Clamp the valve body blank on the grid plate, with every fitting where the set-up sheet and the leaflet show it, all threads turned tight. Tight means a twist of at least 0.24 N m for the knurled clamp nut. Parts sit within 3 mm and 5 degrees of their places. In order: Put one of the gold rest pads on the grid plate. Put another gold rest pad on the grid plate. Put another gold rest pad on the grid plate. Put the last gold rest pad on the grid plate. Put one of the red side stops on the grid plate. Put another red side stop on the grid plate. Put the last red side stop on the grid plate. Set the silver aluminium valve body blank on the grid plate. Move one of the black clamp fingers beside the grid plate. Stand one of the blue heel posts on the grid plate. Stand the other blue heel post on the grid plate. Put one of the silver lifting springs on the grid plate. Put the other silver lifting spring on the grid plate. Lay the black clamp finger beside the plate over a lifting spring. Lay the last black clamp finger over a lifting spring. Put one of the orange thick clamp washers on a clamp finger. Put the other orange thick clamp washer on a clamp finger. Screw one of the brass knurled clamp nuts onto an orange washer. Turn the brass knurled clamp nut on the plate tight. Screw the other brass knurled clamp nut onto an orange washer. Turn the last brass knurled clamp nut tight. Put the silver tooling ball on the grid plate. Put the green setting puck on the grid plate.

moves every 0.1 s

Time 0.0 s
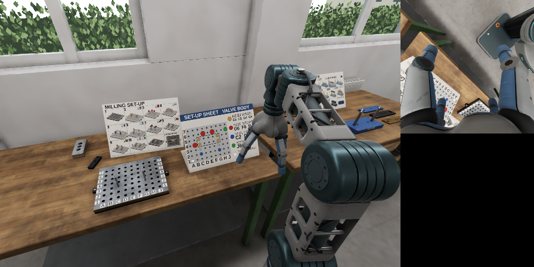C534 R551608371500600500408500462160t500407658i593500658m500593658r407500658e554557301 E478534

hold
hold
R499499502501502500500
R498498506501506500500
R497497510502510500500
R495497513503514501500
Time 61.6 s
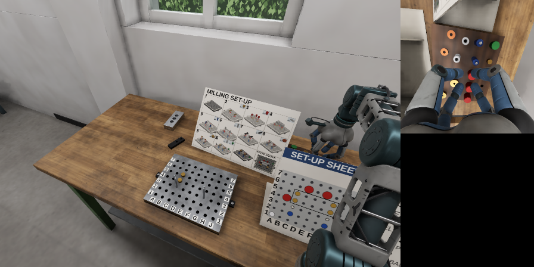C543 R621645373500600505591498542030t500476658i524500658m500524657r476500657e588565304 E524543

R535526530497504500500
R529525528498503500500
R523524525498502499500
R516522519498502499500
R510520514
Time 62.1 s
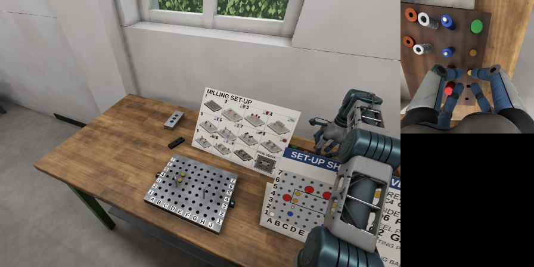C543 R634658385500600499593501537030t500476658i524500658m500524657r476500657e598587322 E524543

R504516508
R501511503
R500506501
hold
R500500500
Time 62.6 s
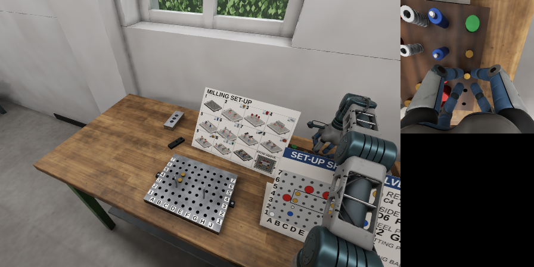C543 R635662386500600500593500537030t500476658i524500658m500524657r476500657e599591324 E524543

hold
hold
R500504500
R500507500
R500509500
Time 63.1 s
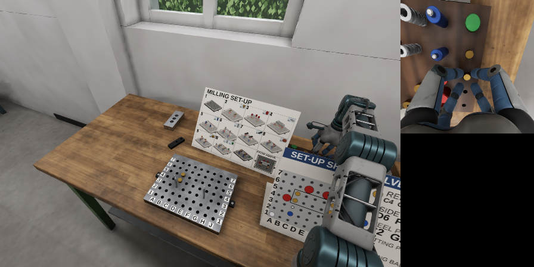C543 R635664386500600500593500537030t500476658i524500658m500524657r476500657e599591324 E524543

R499509500
R499507500
R500505500
hold
hold
Rt500505500i495500500m500495500r505500500
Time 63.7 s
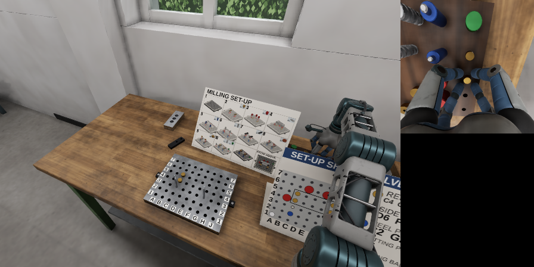C543 R635667386500600500593500537030t500476658i524500658m500524657r476500657e599592324 E524543

hold
Rt500505500i495500500m500495500r505500500
R500501500t500505500i495500500m500495500r505500500
Rt500505500i495500500m500495500r505500500
Rt500505500i495500500m500495500r505500500
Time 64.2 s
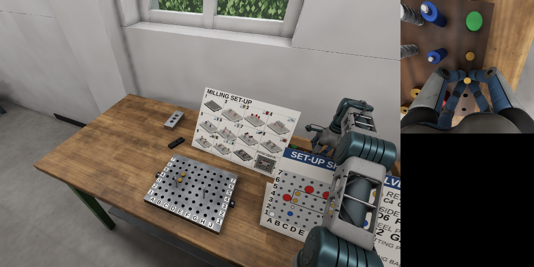C543 R635667386500600500593500537016t500483658i518500658m500518658r483500658e599592324 E524543

Rt500501499i498500499m500498499r502500499
Rt500505496i492500495m500491495r508500495
Rt500510494i485500491m500485491r515500491
Rt500512494i482500490m500482490r518500490
R500500500
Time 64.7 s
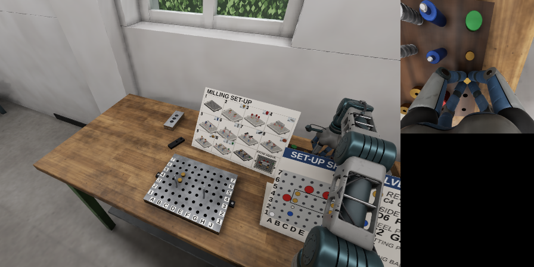C543 R635667386500600500593500537012t500485657i516500657m500516657r484500657e599592324 E524543

hold
hold
R500494500
R500488500
R499484499
R498483497500499500500
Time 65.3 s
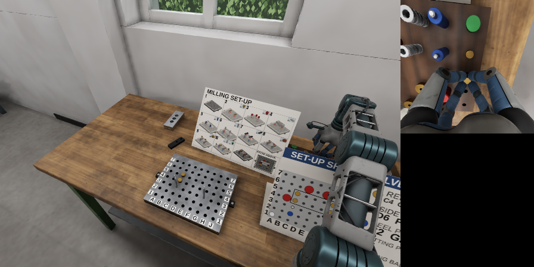C543 R635662386500600500593500537012t500485657i516500657m500516657r484500657e599591324 E524543

R492479491500495501500
R485476485501492501500
R476473478501489501500
R468472473501487501500e484458466
R464473471502487500500e482461462
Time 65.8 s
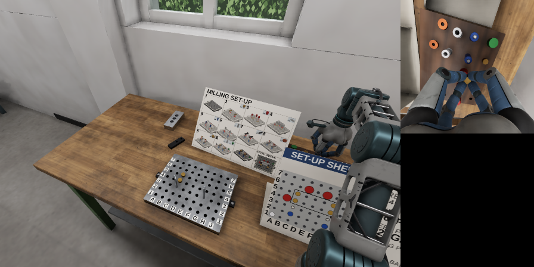C543 R623649376500600503584499554012t500485657i516500657m500516657r484500657e593573312 E524543

R462475471502487500500
R458477474501488501500
R454479479500491501500
R452483486
R448487492500500500500
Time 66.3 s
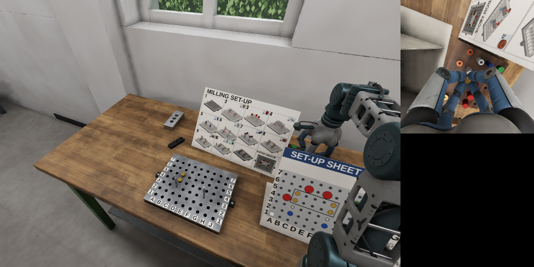C543 R599638365499600505575497566012t500485657i516500657m500516657r484500657e581559295 E524543

R446491499499505500500
R446495505499509500500
R447500509498512500500
R447504510498515501500
R447508508498516501500
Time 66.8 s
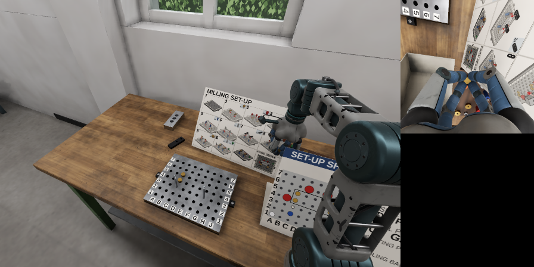C543 R571637368500600503587498549012t500485657i516500657m500516657r484500657e567557295 E524543

R448510504498516500500
R448512499498514500500
R448513494498512500500
R450513488498509500500
R451513484498506501500
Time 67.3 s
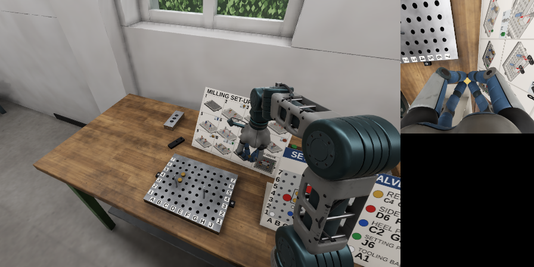C543 R543644365501600499596499528012t500485657i516500657m500516657r484500657e555557298 E524543

R452512479499503501500
R453512477
R454511474500498500500
R455510473500496501500
R458510474501495501500
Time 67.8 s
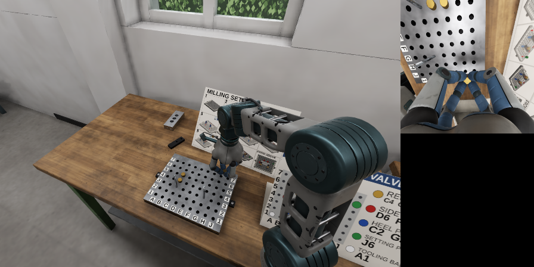C543 R518650352500600499595500530012t500485657i516500657m500516657r484500657e545555293 E524543

R461511476501495501500
R467512479500495500500
R474512482500495500500
R483514487
R489515492500498501500
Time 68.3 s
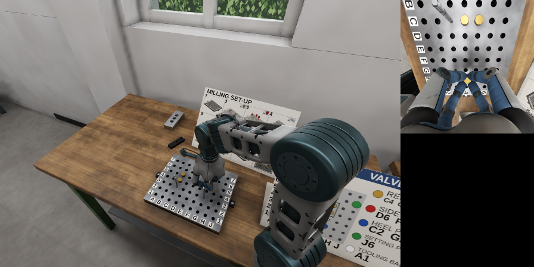C543 R504657342501600500593499537012t500485657i516500657m500516657r484500657e538555291 E524543

R496513497
R499510499
R500506500
hold
hold
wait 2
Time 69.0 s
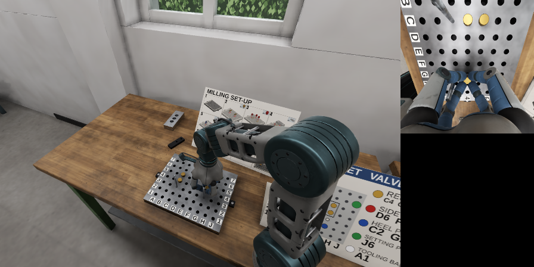C543 R503661342500600500593500537012t500485657i516500657m500516657r484500657e537556293 E524543

R501501500
R501502501
R500503501
R500504500
R500504499
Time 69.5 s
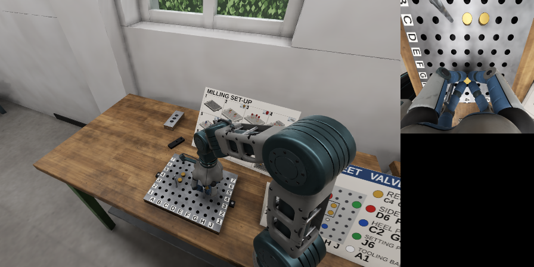C543 R503663342500600500593500537012t500485657i516500657m500516657r484500657e536556293 E524543

R500504500501500500500
R500504500
R500504500
R500505500t500510495m500482490
R500505500
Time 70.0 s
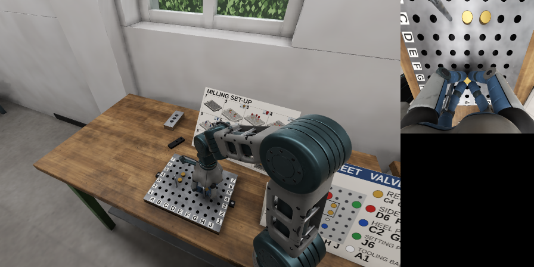C543 R503665342500600500593500537012t500485657i516500657m500516657r484500657e535556294 E524543

hold
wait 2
Rt500505498i491500496m500491496r509500496
Rt500499500i499500500m500499500r499500500
Rt500498500i502500500m500502500r498500500
Rt500496500i504500500m500504500r496500500
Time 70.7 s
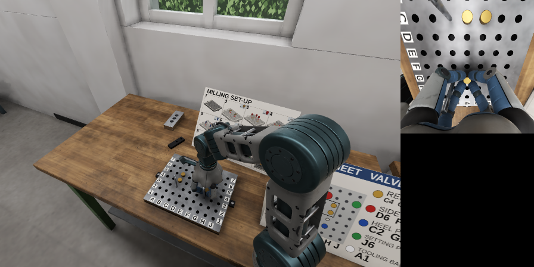C543 R503665342500600500593500537016t500483657i517500658m500517657r482500657e535556294 E524543

Ri504500499m500504499
hold
Rt500499500i502500500m500502500r498500500
Rt500499500
hold
Rt500499500
R500497500m500501500
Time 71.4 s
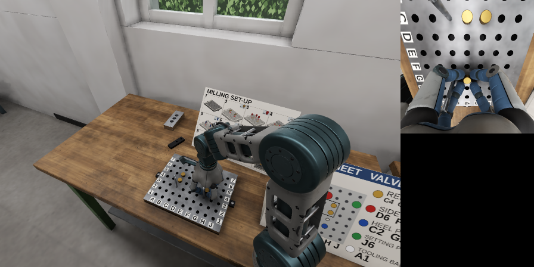C543 R503665342500600500593500537023t500479657i521500657m500521657r479500657e535556294 E524543

R501491500
R502487501500499500500t500499500i501500500r499500500e508499496
R505486503500497500500
R510484507500494500500t500497500i503500500m500503500r497500500
R516480511500491500500
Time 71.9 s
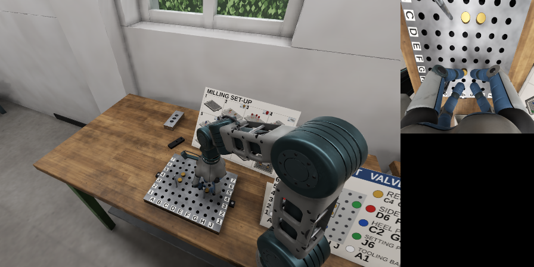C543 R506658344500600501590500543028t500477657i523500657m500523657r477500657e539556292 E524543

R524475515500488500500
R531469519500486500500
R535467521501485499500
R538467521501485499500
R540468520501485500500
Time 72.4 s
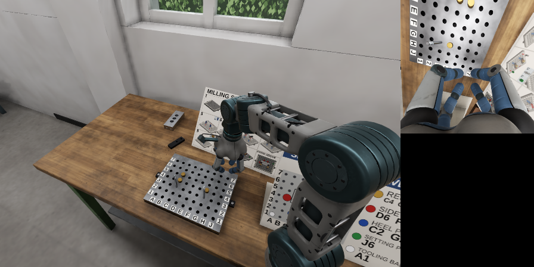C543 R524641354500600502575499566030t500475657i524500657m500525657r476500657e549555289 E524543

R541469520501487500500
R543471519501490499500
R545474518501492499500
R547477516502495499500
R550481514
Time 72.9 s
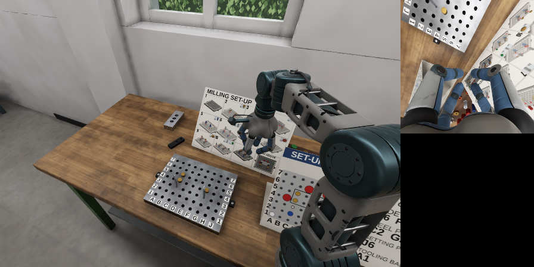C543 R548627364500600505564497577030t500475657i524500657m500525657r476500657e558555290 E524543

R551484512502502499500
R552488510503505499500
R553491508503508500500
R555494507503510500500
R555498507503512500500
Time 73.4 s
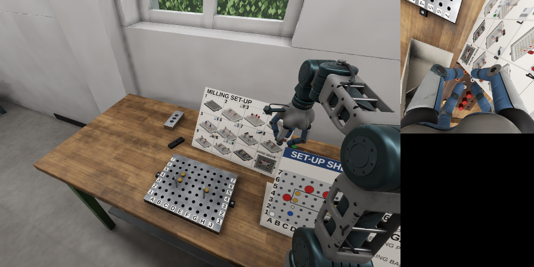C543 R577622369501600509573493568030t500475657i524500657m500525657r476500657e567556291 E524543

R555501506502514501500
R555504505502515501500
R555506505503516501500
R554509506503517501500
R553512507503518501500
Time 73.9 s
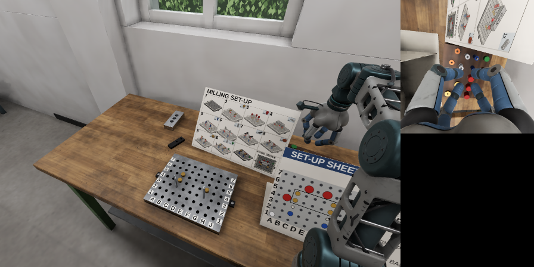C543 R606625372501599513590493543030t500475657i524500657m500525657r476500657e579559296 E524543

R551517509502517502500
R547521512501515502500
R539527516499512501500
R528532520498507500500
R514536524496501500500
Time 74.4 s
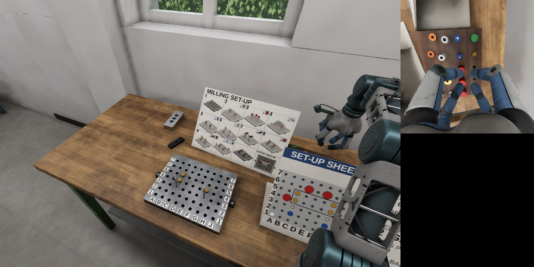C543 R627639380501599511597497523030t500475657i524500657m500525657r476500657e592569308 E524543

R502539527495496500500
R494538527495493500500
R490534524495491499500
R490528518496492499500
R490523514497493500500
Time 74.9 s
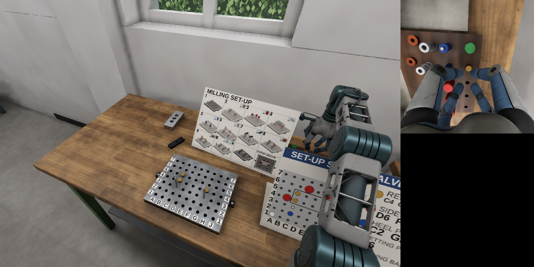C543 R624657391500600501594500535030t500475657i524500657m500525657r476500657e593587324 E524543

R493517509
R497513504500498500500
R498508501
R499504500
hold
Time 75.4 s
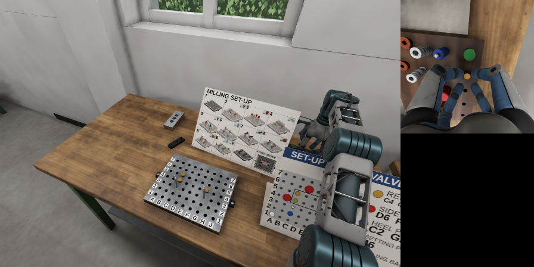C543 R623662393500600500593500537030t500475657i524500657m500525657r476500657e593591327 E524543

hold
R500503500
R500507500
R500509500
R500509500
R500507500
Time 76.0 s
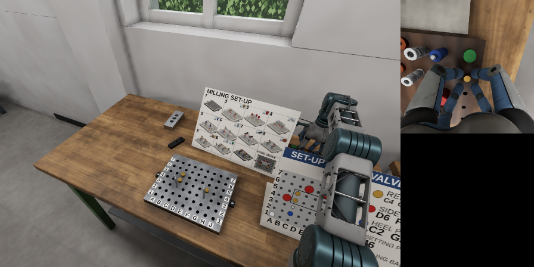C543 R623665393500600500593500537030t500475657i524500657m500525657r476500657e593592328 E524543

R500505500
R500503500
hold
hold
Rt500504500i496500500m500496500r504500500
hold
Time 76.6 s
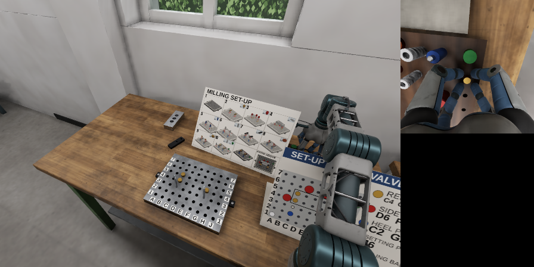C543 R623667393500600500593500537027t500477657i523500657m500523657r477500657e593592328 E524543

Rt500504500i496500500r504500500
Rt500504500i496500500m500496500r504500500
Rt500504500i496500500m500496500r504500500
Rt500504500i496500500m500496500r504500500
Rt500504500i496500500m500496500r504500500
Rt500499500i498500500m500496500r499500500
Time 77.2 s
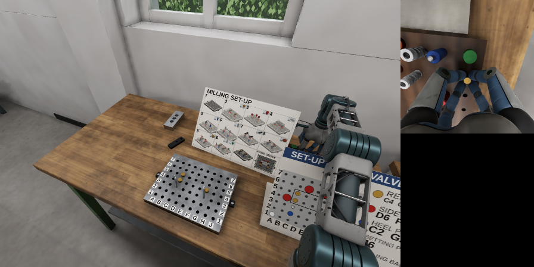C543 R623666393500600500593500537015t500483658i517500658m500518658r483500658e593592328 E524543

Rt500503499i496500498m500496498r504500498
Rt500507496i489500494m500490494r511500494
Rt500512494i483500491m500484491r518500491
Ri483500491m500484491r517500491
hold
Ri484500491
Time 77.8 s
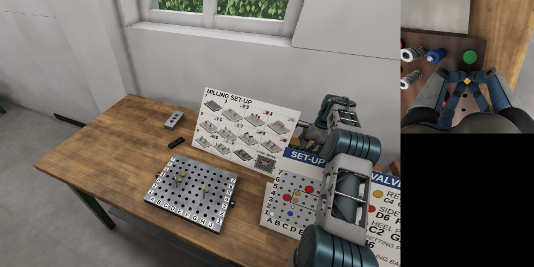C543 R623667393500600500593500537012t500484657i515500657m500516656r484500657e593592328 E524543

hold
hold
R500494500
R500488500
R500486499
R501488498
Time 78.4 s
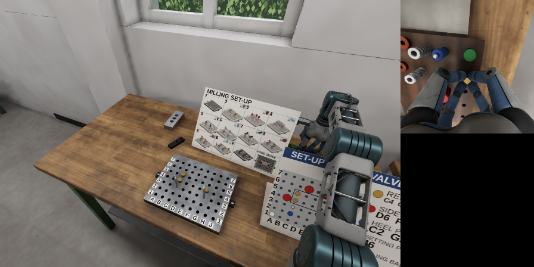C543 R623662393500600501593500538012t500484657i515500657m500516656r484500657e593591327 E524543

R504487493501501500500
R507484486503501499500
R508478477505501500500
R508473470506501500500e506460461
R504469466506500500500
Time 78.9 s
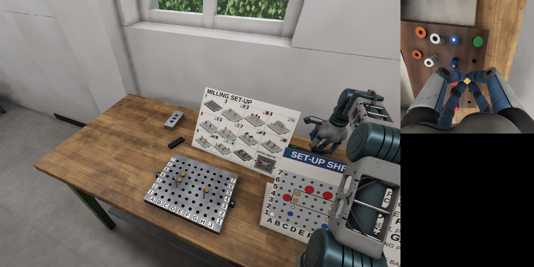C543 R626651382501600508593496536012t500484657i515500657m500516656r484500657e594577315 E524543

R499467464506499500500
R487468469504497501500
R476472475502495501500
R464477482500494501500
R454481487498493502500
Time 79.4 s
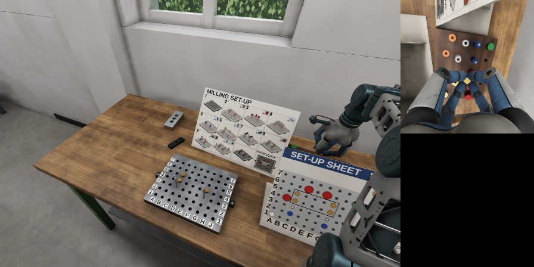C543 R614637369499599515590494542012t500484657i515500657m500516656r484500657e587561295 E524543

R447486492496493502500
R445490496495493502500
R445493500494493502500
R445495501494493502500
R445498501494494502500
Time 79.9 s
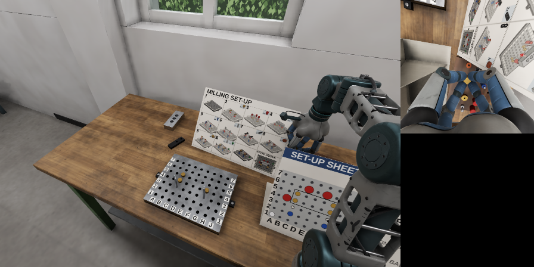C543 R585632367495600506584501554012t500484657i515500657m500516656r484500657e576557293 E524543

R445500501494495501500
R445503501495496501500
R445505500495497502500
R445507498496498502500
R446510496497500501500
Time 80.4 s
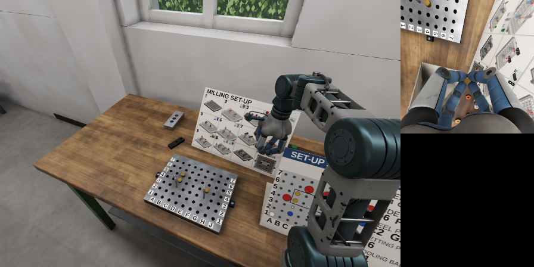C543 R556635366493600497581507558012t500484657i515500657m500516656r484500657e564557297 E524543

R447513493497501500500
R449515491498503500500
R450517488499504499500
R451518485500506498500e481499496
R452520482501507498500
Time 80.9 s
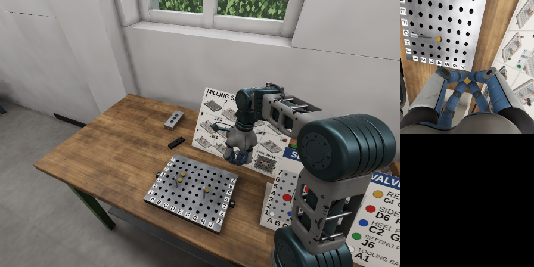C543 R529644360496600495586507551012t500484657i515500657m500516656r484500657e553557298 E524543

R455522481502507498500
R460522481503507498500
R465520482503507498500
R472518485502506499500
R478516488502505499500
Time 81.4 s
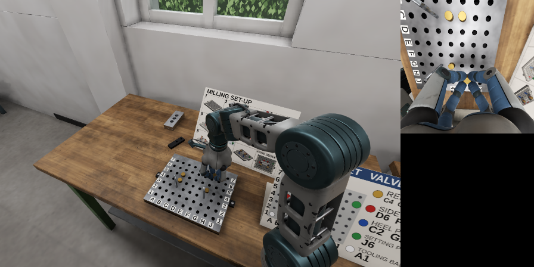C543 R510655351499600499592502540012t500484657i515500657m500516656r484500657e542556296 E524543

R485514492501504499500i484499491m499485492r516499491
R491512494501502500500i484499491m499485492r516499491
R496511497i484499491m499485492r516499491
R499510499i484499491m499485492r516499492
R500506500500500500500i484499491m499485492r516499492
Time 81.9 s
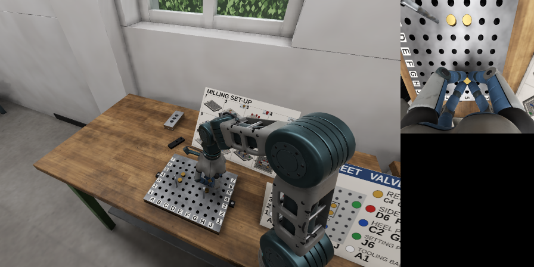C543 R506661349499600500593500537012t500484657i515500657m500516656r484500657e539557297 E524543

Ri484499491m499485492r516499492
Ri484499491r516499491
Ri484498491r516498491
Ri484498491r516498491
R500501500i484498491m499485492r516498491
R500502500i484498491m499485492r516498491
R500503500i484498491m499485492r516498491
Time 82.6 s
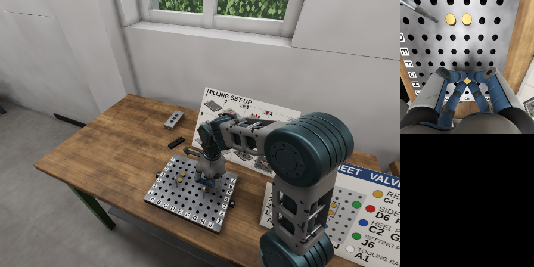C543 R506662349499600500593500537012t500484657i515500657m500516656r484500657e538557297 E524543

R500504500i484498491m499485492r516498491
R500504500i484498491m499485492r516498491
R500505500i484498491m499485492r516498491
R500505500i484498491m499485492r516498491
R500505500i484498491m499485492r516498492
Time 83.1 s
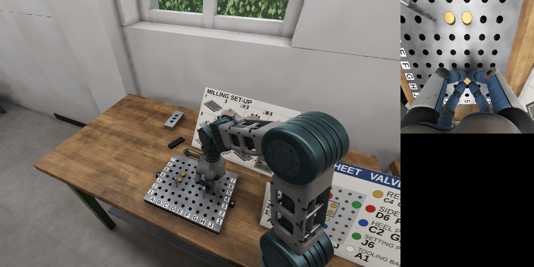C543 R506664349499600500593500537012t500484657i515500657m500516656r484500657e538558298 E524543

R500504500i484498491m499485492r516498492
R500504500i484498491m499485492r516498491
Ri484498491m499485492r516498491
Ri484498491m499485492r516498491
Ri484498491m499485492r516498491
Ri484498491m499485492r516498491
Rt500508496i488498494m499488494r512498494
Rt500503499i496499498m500496498r504499498
Rt500499500i501500500m500501500r499500500
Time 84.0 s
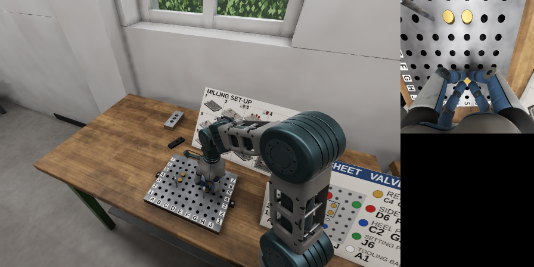C543 R506666349499600500593500537015t500483657i517500657m500517657r483500657e537558299 E524543

Rt500497500i503500500m500503500r497500500
Rt500496500i504500500m500504500r496500500
hold
Rm500501500
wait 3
R500499500t500499500
R500493500
R501488500t500499500i501500500m500501500
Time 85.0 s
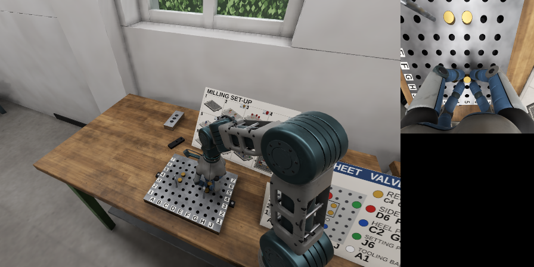C543 R506664349499600500593500537022t500479657i520500657m500520657r479500657e537558299 E524543

R504486503500498500500t500499500m500502500r499500500
R510486506500496499500t500493500i507500500m500507500r493500500
R520486511500493499500t500491501i509500501m500510501r491500501
R529486515499491499500r492500501
R538486518499489499500i505500500
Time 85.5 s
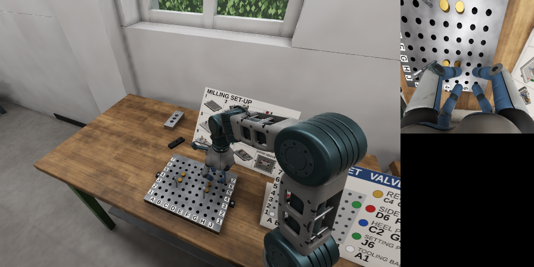C543 R516656354501600500588500548040t500470658i529500658m500529658r471500658e542557297 E524543

R544485520499487499500t500499500r498500500
R548484520499487499500
R550485519500489499500
R550486516500491499500
R550486513500493499500
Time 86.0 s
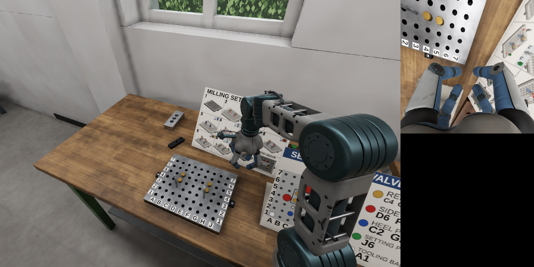C543 R542648364502600499576499565042t500470658i531500657m500531658r470500658e554557298 E524543

R552486510501496500500
R553486506501500500500
R553487501502504500500
R552487498502507500500
R553488495502510501500
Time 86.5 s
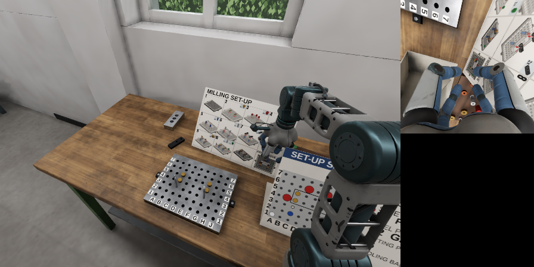C543 R570641366501600502579498561042t500470658i531500657m500531658r470500658e565557295 E524543

R553489493503512501500
R553491493503514501500
R554492494502515501500
R554496497501515501500
R554501501500515500500e525506507
